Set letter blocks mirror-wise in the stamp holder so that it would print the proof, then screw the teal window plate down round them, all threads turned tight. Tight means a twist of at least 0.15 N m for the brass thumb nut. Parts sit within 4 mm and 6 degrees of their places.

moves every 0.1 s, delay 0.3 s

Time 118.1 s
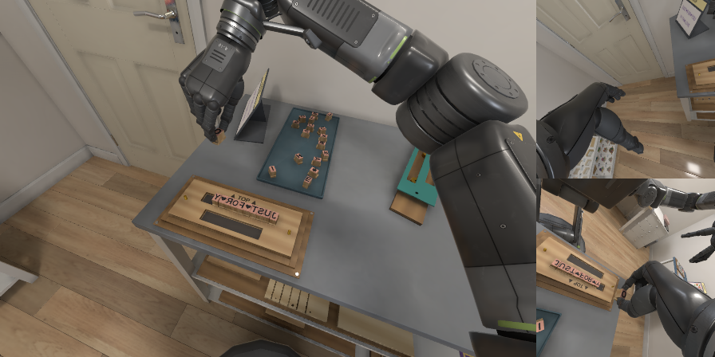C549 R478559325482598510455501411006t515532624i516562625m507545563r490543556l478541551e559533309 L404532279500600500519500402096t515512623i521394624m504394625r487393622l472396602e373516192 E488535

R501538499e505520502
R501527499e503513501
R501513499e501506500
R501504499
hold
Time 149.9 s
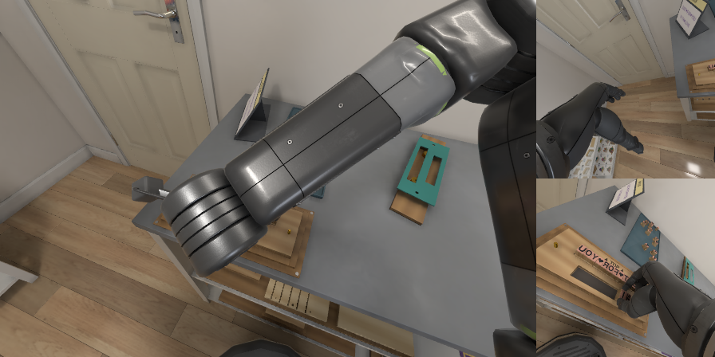C549 R495590299500600500534500594007t515531624i516561625m507545562r490543556l478541551e553508300 L404532279500600500519500402096t515512623i521394624m504394625r487393622l472396602e373516192 E488535

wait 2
Rt501506498i501494498
R501498499t500499500i500499500
Ri500501500
Rt500499500i500501500
R501499500t500498500i500502500
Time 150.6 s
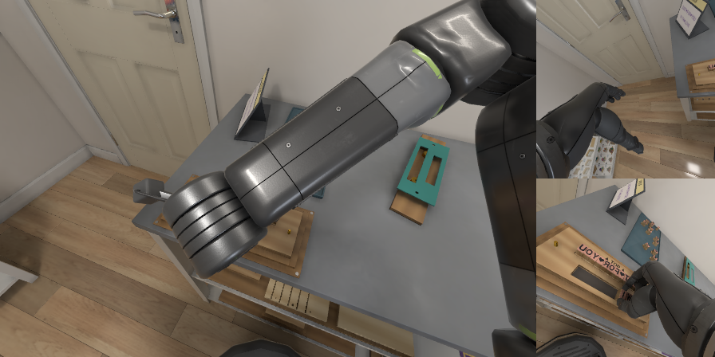C549 R495591299500600500534500594007t515531624i516562625m507545562r490543556l478541551e553509300 L404532279500600500519500402096t515512623i521394624m504394625r487393622l472396602e373516192 E488535

R501498500t500497500i500502500
R501491500i500503500
R502483501t500498500i500503500m500499505r500499502l501498502
R505480509500501500500t500498500i500503500m500499506r500498506l501498505
R510483520500502500500m499500506r500498504l501498505
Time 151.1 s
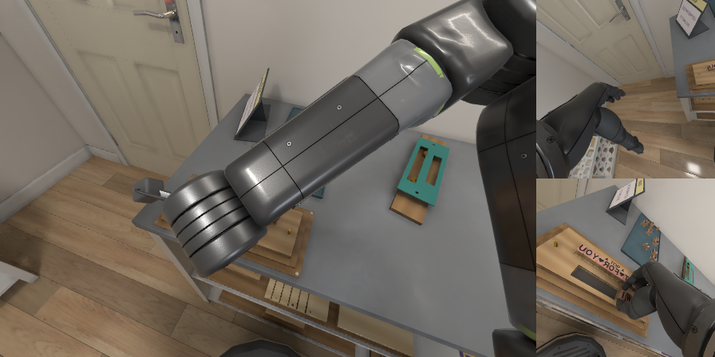C549 R495590299500600500534500594012t515527624i516565625m507545562r490543556l478541551e553509300 L404532279500600500519500402096t515512623i521394624m504394625r487393622l472396602e373516192 E488535

R517486536500502500500m499500506r500497504l500499503
R523489549500503500500m500499505r500498504l500500502e536504499
R527492557500504500500i499500500m500499504l500500502e535507499
R528493560501504500500m500500502e531510500
R529494562501504500500r500501502l500500502e527512501
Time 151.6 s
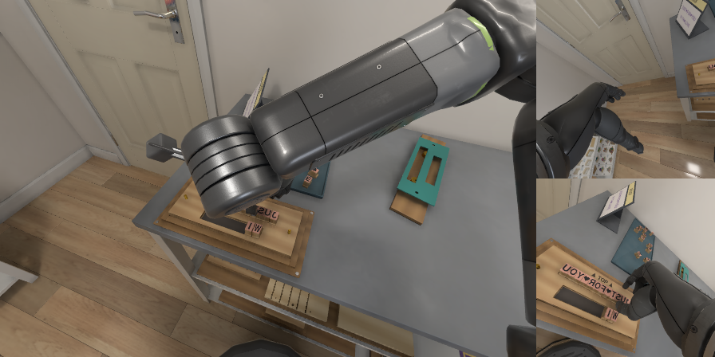C549 R499582307500600500536500593016t515525624i516568625m506544570r490540561l479539556e562507299 L404532279500600500519500402096t515512623i521394624m504394625r487393622l472396602e374516193 E488535

R529496563501504500500m500500501e521512501
R529498563501504500500e513513503
R529499563501504500500e509513504
R528499562501504500500e502513506
R529500562501504501500e498515508
